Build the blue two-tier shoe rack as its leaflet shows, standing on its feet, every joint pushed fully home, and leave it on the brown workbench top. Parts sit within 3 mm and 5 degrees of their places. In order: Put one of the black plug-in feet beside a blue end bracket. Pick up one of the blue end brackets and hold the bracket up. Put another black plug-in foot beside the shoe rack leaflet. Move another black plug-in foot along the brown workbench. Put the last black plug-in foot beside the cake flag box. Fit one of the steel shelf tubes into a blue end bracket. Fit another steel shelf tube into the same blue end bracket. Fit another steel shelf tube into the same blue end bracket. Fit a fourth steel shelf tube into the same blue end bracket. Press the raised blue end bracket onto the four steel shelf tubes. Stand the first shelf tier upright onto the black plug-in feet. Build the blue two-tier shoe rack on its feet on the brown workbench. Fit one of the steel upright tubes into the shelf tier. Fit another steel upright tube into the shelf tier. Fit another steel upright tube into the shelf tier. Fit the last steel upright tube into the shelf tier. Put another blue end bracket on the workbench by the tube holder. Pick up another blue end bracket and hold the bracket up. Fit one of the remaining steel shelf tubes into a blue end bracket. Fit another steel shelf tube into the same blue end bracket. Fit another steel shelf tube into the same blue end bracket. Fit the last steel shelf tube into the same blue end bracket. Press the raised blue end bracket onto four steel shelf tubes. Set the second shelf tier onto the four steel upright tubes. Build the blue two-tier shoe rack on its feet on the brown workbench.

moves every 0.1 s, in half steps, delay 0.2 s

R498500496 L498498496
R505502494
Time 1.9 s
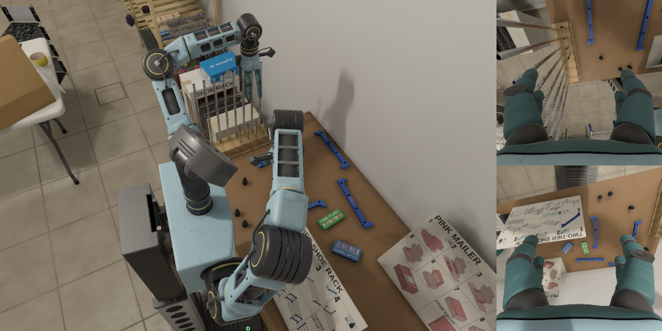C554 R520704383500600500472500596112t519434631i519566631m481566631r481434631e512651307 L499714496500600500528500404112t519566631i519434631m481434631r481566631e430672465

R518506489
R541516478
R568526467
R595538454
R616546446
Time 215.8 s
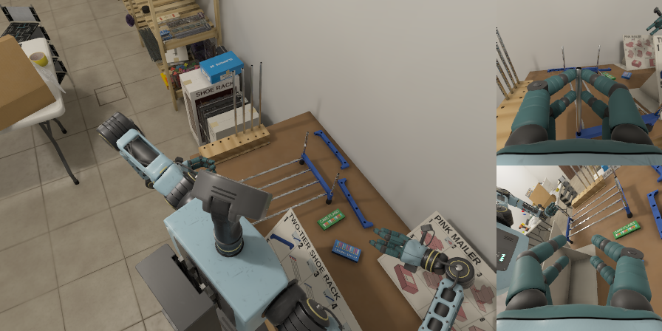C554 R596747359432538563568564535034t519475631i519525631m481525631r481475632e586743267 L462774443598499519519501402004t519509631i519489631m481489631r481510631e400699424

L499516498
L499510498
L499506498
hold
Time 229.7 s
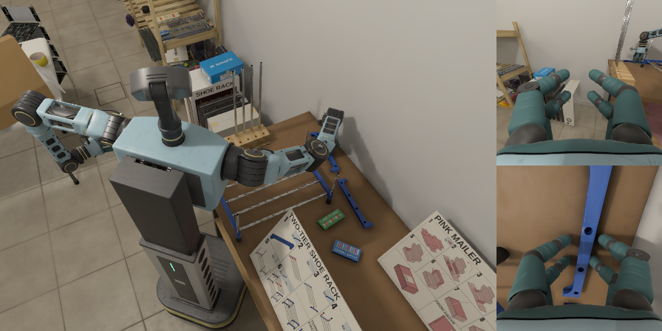C554 R587819501500600500591500542034t519483632i519533632m481520631r481480631e553744435 L358778492576499566566501425026t519521631i519479631m481479631r481521631e322702453

Rt500506500i500494500m500494500r500506500
Rt500506500i500494500m500494500r500506500
Rt500506499i500494499m500499499r500501499
Rt500501499i500493499r500500499
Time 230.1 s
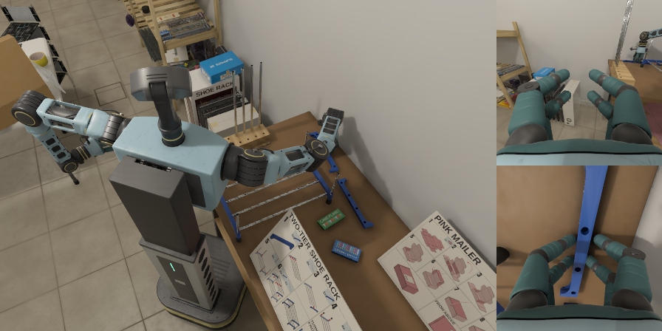C554 R587819501500600500591500542020t519490632i519526632m481516632r481484632e553743435 L358778492576499566566501424026t519521631i519479631m481479631r481521631e322702453

Ri500494499
Rt500503499i500497499m500495499r500505499
Rt500508497i500494498m500490497r500510497
Rt500511495i500488496m500485494r500516494
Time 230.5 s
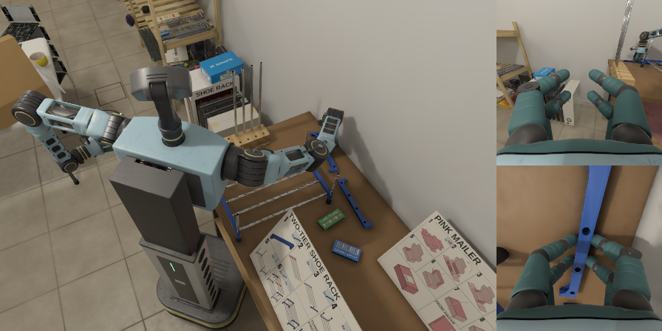C554 R587819501500600500591500542016t519490631i519522631m481516631r481484631e553744435 L358778492576499566566501424026t519521631i519479631m481479631r481521631e322702453

Rt500511495i500486495m500483493r500516493
Ri500485495r500515494
Rt500509496
R500498498
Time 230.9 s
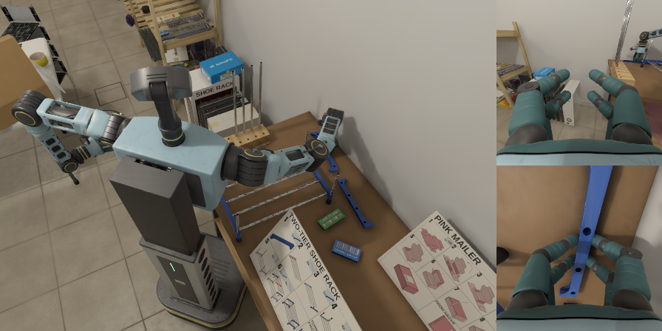C554 R587819501500600500591500542013t519493630i519522631m481516631r481486631e553744435 L358778492576499566566501425026t519521631i519479631m481479631r481521631e322702453

R500490498
R500480498
R500460498
R498442498500502500500
R492420497500506500500
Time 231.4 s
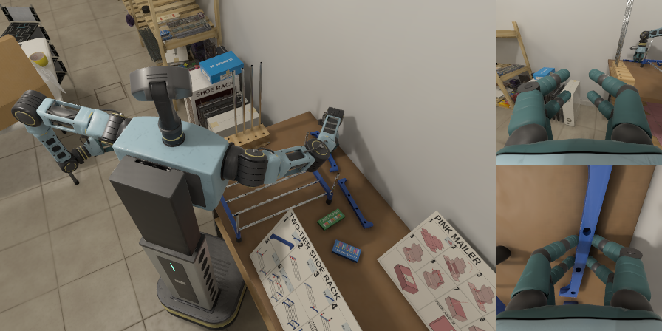C554 R587815501500600500591500542013t519493630i519522631m481516631r481486631e554743434 L358778492576499566566501424026t519521631i519479631m481479631r481521631e322702453

R486404496500512500500
R478398498500516502500
R474402497500520502500
R474422497500518502500
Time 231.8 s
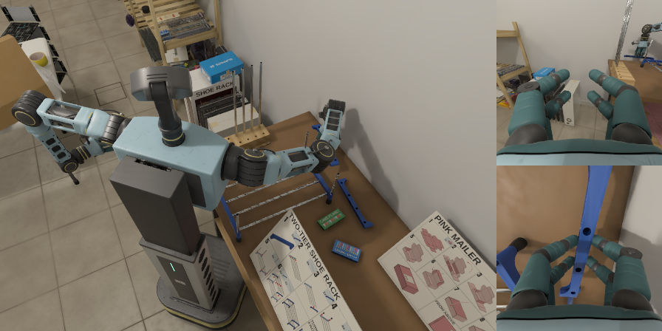C554 R585802501501600500593499538013t519493630i519522631m481516631r481486631e559738429 L358778492576499566566501424026t519521631i519479631m481479631r481521631e322702453

R478442498500516500500
R484466498
hold
R496494498
